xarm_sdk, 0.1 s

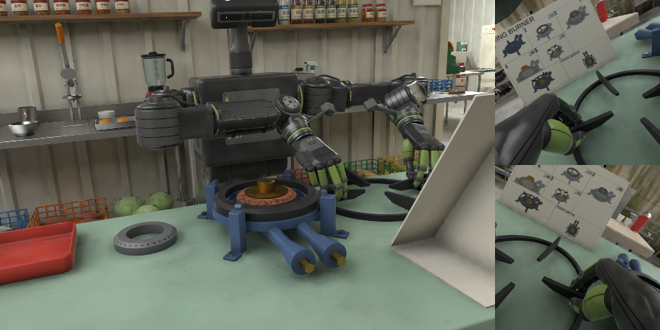R 429 71 27, 14 23 -96, 99 1 15, 2, tips 15 38 124, 25 55 126, 6 55 125, -10 43 56, -22 41 51. L 428 275 27, 15 -22 -96, -99 0 -15, 2, tips 15 -41 124, 22 -57 125, 3 -58 125, -12 -58 122, -28 -54 109. Base. Camera 1195 -368 325, -92 29 -25, 31 95 -5
right.set_servo_cartesian([429.0, 71.2, 27.2, 171.2, -13.2, 92.4])
right.set_gripper_position(17)
right.move_thumb(15.3, 38.0, 124.0)
right.move_index(25.4, 55.2, 126.3)
right.move_middle(5.8, 54.7, 124.6)
right.move_ring(-10.0, 43.0, 56.0)
right.move_little(-21.7, 41.5, 51.2)
left.set_servo_cartesian([428.5, 275.4, 27.3, -170.9, -12.5, -91.8])
left.set_gripper_position(18)
left.move_thumb(15.3, -40.6, 123.6)
left.move_index(21.5, -57.5, 125.4)
left.move_middle(3.3, -57.9, 124.8)
left.move_ring(-12.3, -58.2, 121.5)
left.move_little(-27.9, -54.4, 109.4)
base.move(0.0, 0.0, 0.0)

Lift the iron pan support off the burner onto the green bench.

right.set_servo_cartesian([428.6, 70.0, 26.6, 171.3, -13.0, 92.5])
right.set_gripper_position(0)
right.move_thumb(17.1, 68.6, 109.0)
right.move_index(20.8, 39.9, 120.0)
right.move_middle(4.8, 41.6, 118.6)
right.move_ring(-10.3, 42.4, 56.1)
right.move_little(-21.0, 40.8, 52.0)
left.set_servo_cartesian([428.5, 275.7, 26.1, -171.1, -12.5, -91.6])
left.set_gripper_position(0)
left.move_thumb(19.3, -68.7, 109.1)
left.move_index(20.1, -41.2, 118.5)
left.move_middle(4.0, -49.7, 121.0)
left.move_ring(-11.8, -53.6, 119.7)
left.move_little(-27.4, -54.6, 109.4)
base.move(-0.1, 0.2, 0.0)
